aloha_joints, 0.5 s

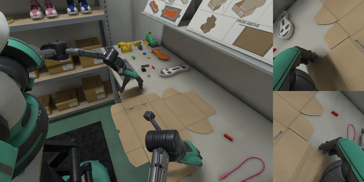R joints 64 62 -62 119 50 -76 54, 498 -209 869, -11 -1 -99, 99 1 -11, 96, tips 15 -12 123, 21 106 124, 5 104 125, -13 107 122, -28 104 102. L joints 62 65 -60 120 51 -74 53, 496 223 870, -11 -1 -99, -99 0 11, 96, tips 15 12 123, 21 -106 124, 5 -104 126, -13 -107 122, -28 -104 102. Torso joints 219. Base. Camera 305 -367 1371, 27 72 -64, 92 -38 -4
[1.080, 1.127, -1.045, 2.086, 0.894, -1.293, 0.929, 1.00, 0.015, 0.012, 0.123, 0.021, -0.106, 0.124, 0.005, -0.104, 0.126, -0.013, -0.107, 0.122, -0.028, -0.104, 0.102, 1.121, 1.080, -1.090, 2.076, 0.871, -1.323, 0.948, 1.00, 0.015, -0.012, 0.123, 0.021, 0.106, 0.124, 0.005, 0.104, 0.125, -0.013, 0.107, 0.122, -0.028, 0.104, 0.102, 0.219, 0.000, 0.000, 0.000]

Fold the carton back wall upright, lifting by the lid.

[1.159, 1.116, -1.042, 2.069, 0.960, -1.343, 0.903, 1.00, 0.015, 0.012, 0.123, 0.021, -0.106, 0.124, 0.004, -0.106, 0.125, -0.013, -0.107, 0.122, -0.028, -0.104, 0.102, 1.173, 1.066, -1.054, 2.063, 0.930, -1.381, 0.915, 1.00, 0.015, -0.012, 0.123, 0.021, 0.106, 0.124, 0.004, 0.106, 0.125, -0.013, 0.107, 0.122, -0.028, 0.104, 0.102, 0.220, 0.000, 0.000, 0.000]
